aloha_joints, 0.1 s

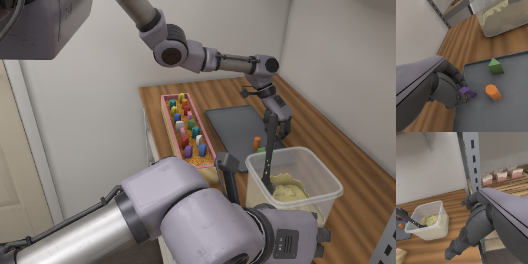R joints -22 40 135 50 -50 50, 393 -232 297, 4 73 -68, 99 -12 -7, 96, tips 15 -12 123, 26 105 124, 5 106 125, -16 106 122, -40 102 103. L joints 26 17 52 49 -61 -67, 554 350 50, 0 0 -100, -72 70 0, 14, tips 15 -31 125, 22 -61 125, 5 -59 126, -11 -40 66, -27 -37 59. Torso joints 754. Base. Camera 255 -588 698, 4 83 -56, 100 -3 3
[0.461, 0.292, 0.900, 0.864, -1.061, -1.164, 0.15, 0.015, -0.031, 0.125, 0.022, -0.061, 0.125, 0.005, -0.059, 0.126, -0.011, -0.040, 0.066, -0.027, -0.037, 0.059, -0.388, 0.703, 2.349, 0.870, -0.875, 0.870, 1.00, 0.015, -0.012, 0.123, 0.026, 0.105, 0.124, 0.005, 0.106, 0.125, -0.016, 0.106, 0.122, -0.040, 0.102, 0.103, 0.754, 0.000, 0.000, 0.000]

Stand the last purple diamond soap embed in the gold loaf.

[0.457, 0.293, 0.912, 0.861, -1.067, -1.156, 0.00, 0.015, -0.036, 0.124, 0.022, -0.060, 0.125, 0.005, -0.056, 0.125, -0.012, -0.040, 0.065, -0.027, -0.037, 0.059, -0.388, 0.703, 2.349, 0.870, -0.876, 0.870, 1.00, 0.015, -0.012, 0.123, 0.026, 0.105, 0.124, 0.005, 0.106, 0.125, -0.016, 0.106, 0.122, -0.040, 0.102, 0.103, 0.754, 0.000, 0.000, 0.000]
